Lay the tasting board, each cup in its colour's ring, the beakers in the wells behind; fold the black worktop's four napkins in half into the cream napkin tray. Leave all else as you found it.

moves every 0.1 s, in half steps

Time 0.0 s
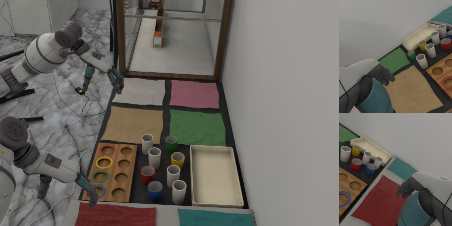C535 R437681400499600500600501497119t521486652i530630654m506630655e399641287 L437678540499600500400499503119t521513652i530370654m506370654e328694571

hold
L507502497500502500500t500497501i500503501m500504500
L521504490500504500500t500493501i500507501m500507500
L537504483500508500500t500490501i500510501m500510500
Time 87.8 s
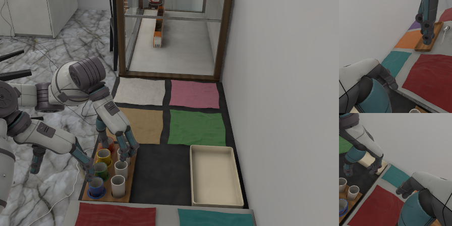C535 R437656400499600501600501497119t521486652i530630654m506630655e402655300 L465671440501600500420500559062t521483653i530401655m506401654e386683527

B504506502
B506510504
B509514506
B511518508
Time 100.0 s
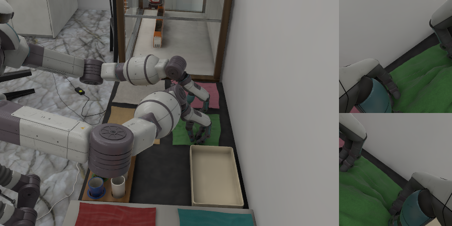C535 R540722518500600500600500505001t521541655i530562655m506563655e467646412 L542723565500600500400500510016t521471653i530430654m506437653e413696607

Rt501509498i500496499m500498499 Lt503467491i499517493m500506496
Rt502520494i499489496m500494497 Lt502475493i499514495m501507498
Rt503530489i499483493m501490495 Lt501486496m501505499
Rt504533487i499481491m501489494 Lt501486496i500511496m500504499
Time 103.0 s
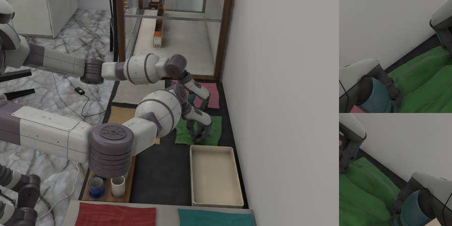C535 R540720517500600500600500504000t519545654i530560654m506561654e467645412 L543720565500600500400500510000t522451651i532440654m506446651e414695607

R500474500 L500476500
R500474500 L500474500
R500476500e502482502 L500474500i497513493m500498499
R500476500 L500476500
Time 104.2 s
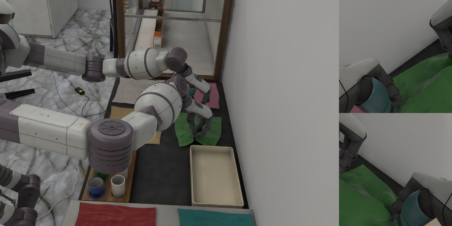C535 R540712518500600500600500504000t519545654i530560654m506561654e468641411 L543712565500600500400500510000t521452651i530439653m506440653e415692608

L502502498t500508502i500491500m500487501
L501502494t500512502i501486502m500487501
L501502494500502500500t500511500i500485501m500487500
L501500494t500511500i500485500m500487500
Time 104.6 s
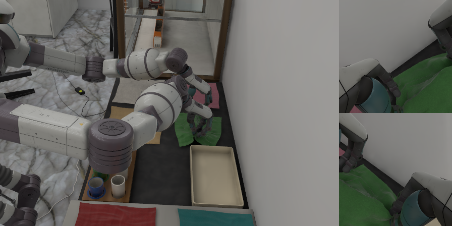C535 R540712518500600500600500504000t519545654i530560654m506561654e468641411 L543713564500600500401500510024t521465653i531421655m506421654e416692607

L501500494500502500500t500510500i499487499m500487500
L501500494500502500500t500511500i499489500m500488500
L501502494500502500500t500511500i500489500m500489500
L501502494500502500500t500511500i500489500m500489500
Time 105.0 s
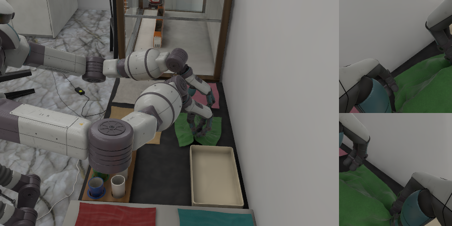C535 R540712518500600500600500504000t519545654i530560654m506561654e468641411 L543713562500600500401500512052t521478653i530405654m506405654e416692607

L500502492500502500500t501511500i500490500m500490500
L503500493500502500500
L503500493500502500500
L501500494500502500500t500501500
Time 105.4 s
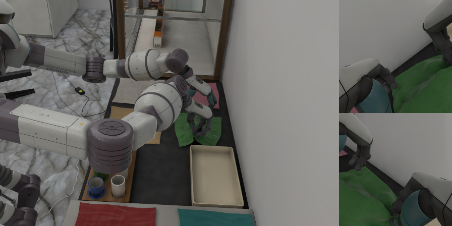C535 R540712518500600500600500504000t519545654i530560654m506561654e468641411 L543713561500600500401500513069t522487653i530398654m506397654e417692606

L501502494500502500500
L501502494500502500500
L501508496
L500514498
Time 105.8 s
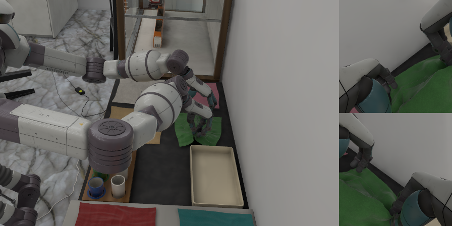C535 R540712518500600500600500504000t519545654i530560654m506561654e468641411 L543714560500600500401500514069t522487653i530398654m506397654e417693605

L500522500
L500524502
L498526502
L498526500
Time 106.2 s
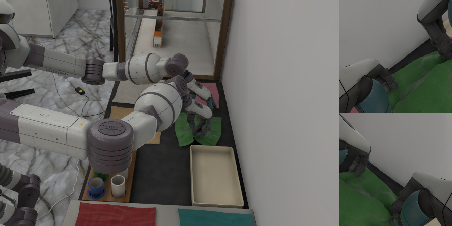C535 R540712518500600500600500504000t519545654i530560654m506561654e468641411 L543719560500600500401500514069t522487653i530398654m506397654e416695605

L500522498
L502516498e496502503
L500512500
L500510502
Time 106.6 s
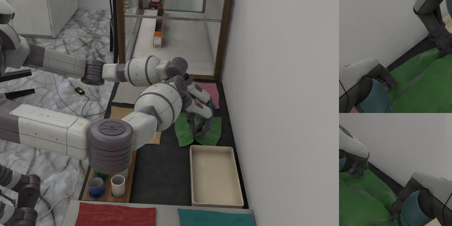C535 R540712517500600500600500504000t519545654i530560654m506561654e468641411 L543723560500600500401500514069t522487653i530398654m506397654e415696605

L500506500
L500504500
hold
Lm500500501
hold
Lt500500501m500499501
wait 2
Lt500499499i500502500m500501500
Lt500495499i500506500m500505500
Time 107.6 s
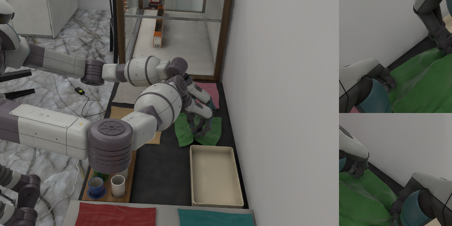C535 R540712517500600500600500504000t519545654i530560654m506561654e468641411 L543723560500600500401500514069t522487654i530398654m506397654e415696605

Lt500492500i500509500m500509500
Lt500490500i500510500m500512500
Lt500489500i500510500m500499500
Lt500490500i500511500
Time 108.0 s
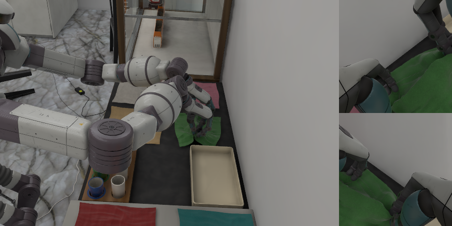C535 R540712517500600500600500504000t519545654i530560654m506561654e468641411 L543723560500600500401500514050t522477653i530410654m506405655e415696605

Lt500490500i500511500
Lt500489500i500505500
Lt500493500i500501500m500501500
Lt500497499i500503499m500504500
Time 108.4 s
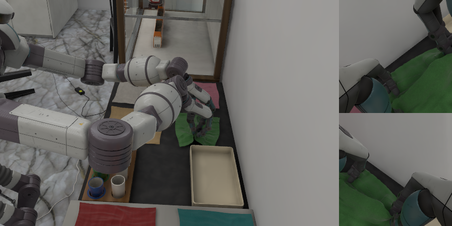C535 R540712518500600500600500504000t519545654i530560654m506561654e468641411 L543723560499600500401499514042t522471654i530418655m506400654e415696605

Lt500493498i500506499m500506500
Lt500491498i500507499
hold
Li500504499m500504499
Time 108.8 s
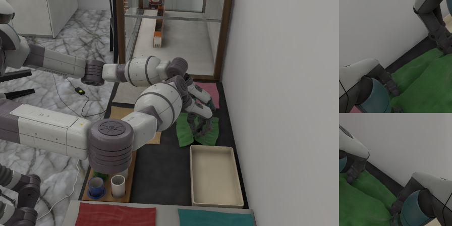C535 R540712517500600500600500504000t519545654i530560654m506561654e468641411 L544723560500600500401500514029t522463652i530424654m506404654e415696605

Lt500498499m500504499
Lt500498500i500503500m500504500
Lt500498500i500502500
Li500502500
Lt500497500i500503500m500503500
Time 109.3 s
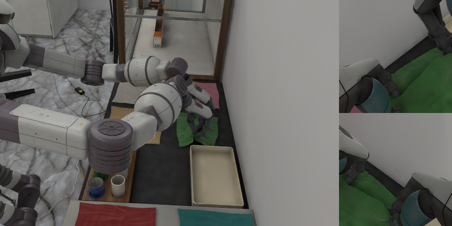C535 R540712517500600500600500504000t519545654i530560654m506561654e468641411 L544723560500600500401500514024t522461652i530427654m506407654e415696605

Lm500503500
Lt500497499i500503499m500504500
Lt500497499i500503499m500504500
hold
hold
